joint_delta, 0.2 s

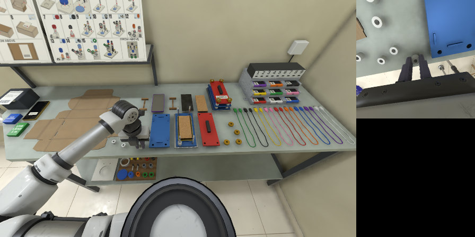R joints -97 85 91 133 94 93 141, 542 174 29, 0 0 -100, 4 -100 0, 17. Torso joints 587. Base. Head 0 50. Camera 247 0 574, 64 0 -77, 0 -100 0

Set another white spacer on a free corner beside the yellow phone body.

R539516468522464513440493 E501500
